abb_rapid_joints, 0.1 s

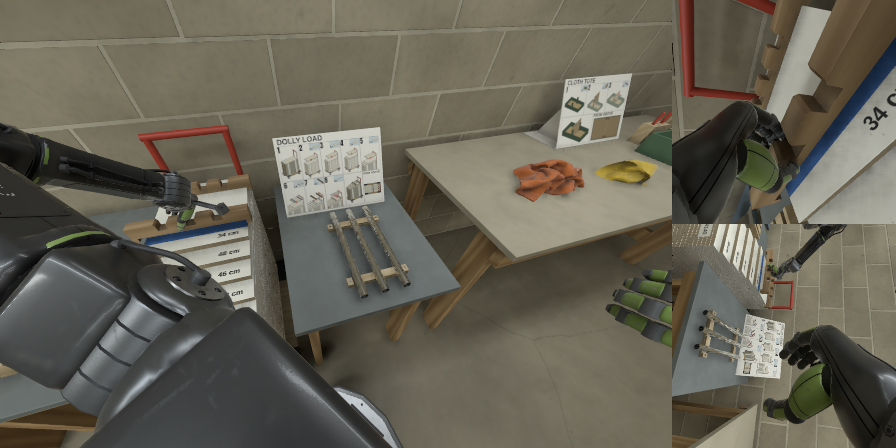R joints 95 82 -78 127 139 -46 -97, 382 -163 385, 64 45 -63, -45 88 17, 57, tips 15 11 124, 21 83 125, 3 82 126, -12 82 122, -28 84 110. L joints 29 121 -78 112 39 -47 75, 162 700 160, -40 33 -86, -66 -75 2, 24, tips 15 -27 124, 21 -66 126, 4 -65 125, -13 -64 122, -28 -61 110. Torso joints 364. Base. Head 39 46. Camera 82 52 634, 54 44 -72, 63 -78 0
T_ROB_R: MoveAbsJ [94.8,82.0,-77.9,126.6,138.8,-46.2,-96.5], vmax, fine, tool0;
T_ROB_R: g_MoveTo 56.7;
T_ROB_R: Set_thumb [15.5,10.7,124.3];
T_ROB_R: Set_index [21.3,82.7,125.4];
T_ROB_R: Set_middle [3.4,82.0,125.8];
T_ROB_R: Set_ring [-12.4,82.4,121.8];
T_ROB_R: Set_little [-27.6,84.4,109.5];
T_ROB_L: MoveAbsJ [29.4,121.2,-77.6,111.7,39.0,-47.2,75.2], vmax, fine, tool0;
T_ROB_L: g_MoveTo 23.9;
T_ROB_L: Set_thumb [15.2,-26.6,123.9];
T_ROB_L: Set_index [21.4,-65.9,125.6];
T_ROB_L: Set_middle [3.9,-65.1,124.8];
T_ROB_L: Set_ring [-12.7,-63.9,121.7];
T_ROB_L: Set_little [-27.7,-61.4,109.6];
Set_torso [363.8];
Set_base [0.0,0.0,0.0];
Set_head [38.9,45.8];

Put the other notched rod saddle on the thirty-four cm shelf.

T_ROB_R: g_MoveTo 56.9;
T_ROB_R: Set_thumb [15.6,10.2,124.5];
T_ROB_R: Set_middle [3.4,82.2,125.8];
T_ROB_R: Set_ring [-12.3,82.6,121.8];
T_ROB_R: Set_little [-27.1,83.8,109.5];
T_ROB_L: MoveAbsJ [29.6,121.1,-78.5,111.3,38.3,-46.4,75.6], vmax, fine, tool0;
T_ROB_L: g_MoveTo 9.3;
T_ROB_L: Set_thumb [15.3,-58.5,111.0];
T_ROB_L: Set_index [20.4,-46.7,119.2];
T_ROB_L: Set_middle [4.8,-56.2,121.6];
T_ROB_L: Set_ring [-12.5,-58.7,120.1];
T_ROB_L: Set_little [-27.6,-61.3,109.6];
Set_base [-0.1,0.0,0.0];
